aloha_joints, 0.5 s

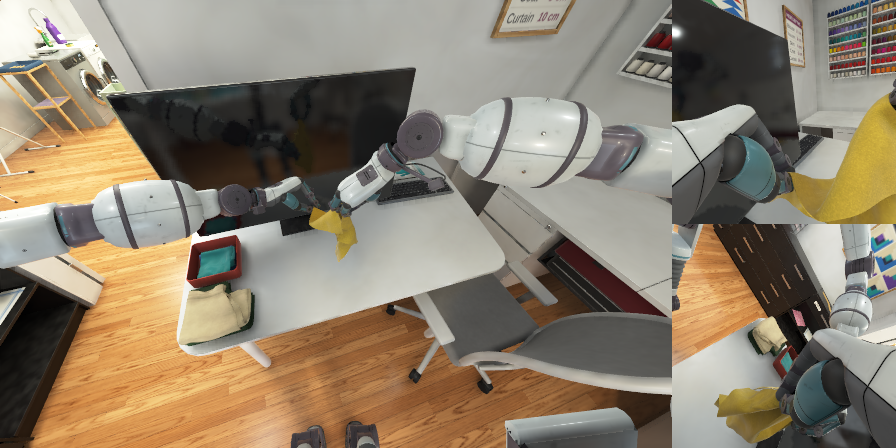R joints 94 57 -92 122 102 -49 -61, 533 -83 650, 37 11 -92, -38 93 -4, 0, tips 17 57 150, 26 66 153, 6 70 154. L joints 82 51 -100 104 113 -3 -8, 656 22 556, 2 -64 -77, -77 48 -42, 0, tips 21 -49 154, 29 -63 155, 9 -62 155. Torso joints 570. Base. Head -5 48. Camera 104 -6 1073, 67 -6 -74, -9 -100 0
[1.428, 0.889, -1.752, 1.822, 1.974, -0.060, -0.136, 0.00, 0.021, -0.049, 0.154, 0.029, -0.063, 0.155, 0.009, -0.062, 0.155, 1.639, 0.990, -1.606, 2.126, 1.786, -0.862, -1.066, 0.00, 0.017, 0.057, 0.150, 0.026, 0.066, 0.153, 0.006, 0.070, 0.154, 0.570, 0.000, 0.000, 0.000, -0.086, 0.836]

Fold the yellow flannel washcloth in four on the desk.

[1.433, 0.887, -1.757, 1.823, 1.974, -0.058, -0.132, 0.00, 0.026, -0.086, 0.136, 0.028, -0.037, 0.143, 0.007, -0.049, 0.148, 1.639, 0.990, -1.606, 2.125, 1.787, -0.862, -1.068, 0.00, 0.025, 0.081, 0.138, 0.029, 0.046, 0.145, 0.007, 0.060, 0.149, 0.570, 0.000, 0.000, 0.000, -0.086, 0.836]
